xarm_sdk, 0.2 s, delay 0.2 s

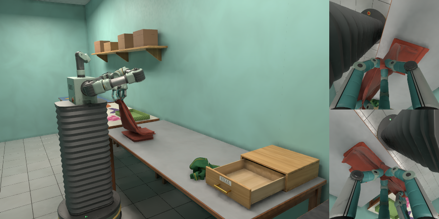R 329 -79 372, -14 7 -99, -34 93 12, 3, tips 0 -10 142, 8 4 142, -9 5 143. L 346 70 340, -13 -7 -99, 67 73 -14, 3, tips 0 9 143, 6 -4 141, -10 -5 143. Base. Camera -442 -2069 691, 51 84 -20, 85 -52 -3
right.set_servo_cartesian([329.3, -79.4, 371.7, 173.3, -6.1, -159.5])
right.set_gripper_position(20)
right.move_thumb(0.0, -9.7, 142.1)
right.move_index(8.4, 4.1, 142.3)
right.move_middle(-8.8, 5.1, 142.8)
left.set_servo_cartesian([345.6, 69.9, 340.1, -171.8, -3.0, 137.2])
left.set_gripper_position(19)
left.move_thumb(0.0, 9.5, 142.7)
left.move_index(6.4, -4.2, 141.3)
left.move_middle(-10.3, -5.2, 143.0)
base.move(0.0, 0.0, 0.0)

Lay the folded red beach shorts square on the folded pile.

right.set_servo_cartesian([327.9, -81.5, 359.6, 173.5, -6.4, -159.5])
right.set_gripper_position(146)
right.move_thumb(0.0, 11.9, 127.0)
right.move_index(-21.4, -12.4, 116.0)
right.move_middle(20.5, -11.8, 116.1)
left.set_servo_cartesian([345.0, 72.5, 325.0, -172.0, -3.3, 137.3])
left.set_gripper_position(148)
left.move_thumb(0.0, -12.9, 126.7)
left.move_index(-20.7, 11.5, 116.5)
left.move_middle(21.9, 11.9, 115.7)
base.move(-0.1, -0.1, 0.0)
